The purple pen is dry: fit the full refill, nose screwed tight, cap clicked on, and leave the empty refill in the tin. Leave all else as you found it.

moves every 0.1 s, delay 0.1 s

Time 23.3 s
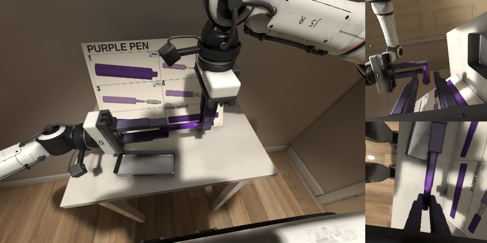C550 R516580309501600500484500599015e588529307 L493578306599500516500600500036e377566239 E492550

R481500497
R492500498
hold
hold
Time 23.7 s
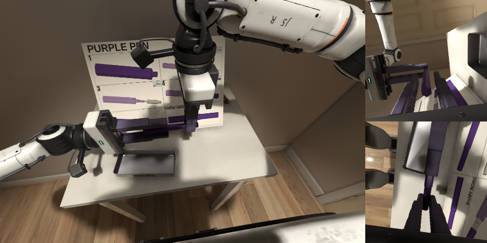C550 R507580308500600501484499599015e580528309 L493578306599500516500600500036e377566239 E492550

L500500500500500500473
hold
hold
hold
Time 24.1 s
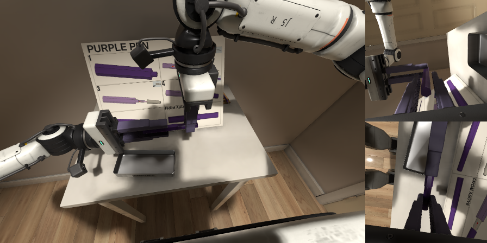C550 R507580308500600501484499599015e581528309 L493578306599500516500600500017e377566239 E492550

L500500500
hold
L500500500500500500493
hold
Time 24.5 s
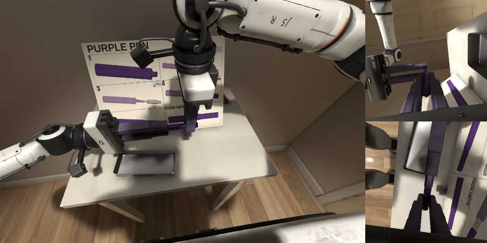C550 R507580308500600501484499599015e580528309 L493578306599500515500600500015e377566240 E492550

hold
R503500501
R509500502
R523500504e522495493
R533501504e532491488
R536507500e535497486
